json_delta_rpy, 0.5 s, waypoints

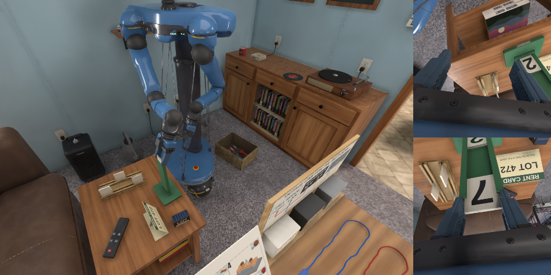R 520 210 270, 37 -20 -91, 46 89 -1, 55. L 258 188 160, 41 -11 -90, 79 54 29, 94. Base. Camera 1008 686 959, -69 -33 -65, -44 90 0

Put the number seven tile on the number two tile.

{"right": {"position": {"x": 0.0, "y": 0.1, "z": 0.2}, "rotation": {"roll": 0.0, "pitch": 0.0, "yaw": -0.1}, "grip": 0.72}, "left": {"position": {"x": 0.0, "y": -0.1, "z": 0.0}}}
